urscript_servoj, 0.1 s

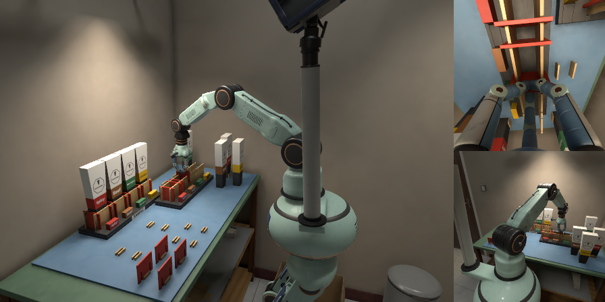R joints 19 52 67 0 54 16, 597 -222 128, 2 -5 -100, 82 -58 4, 0, tips 0 -6 145, 6 2 145, -9 7 146. Torso joints 303. Base. Camera -100 1114 693, 31 -91 -29, -95 -32 1
servoj([0.3365, 0.9045, 1.1667, -0.0033, 0.9415, 0.2815])
rq_move(255)
set_thumb([0.000, -0.006, 0.145])
set_index([0.006, 0.002, 0.145])
set_middle([-0.009, 0.007, 0.146])
set_torso([0.303])
set_base([0.000, 0.000, 0.0000])

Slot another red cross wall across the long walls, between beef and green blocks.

servoj([0.3353, 0.9420, 1.1678, -0.0033, 0.9041, 0.2825])
rq_move(213)
set_thumb([0.000, 0.015, 0.131])
set_index([-0.020, -0.012, 0.123])
set_middle([0.019, -0.011, 0.123])
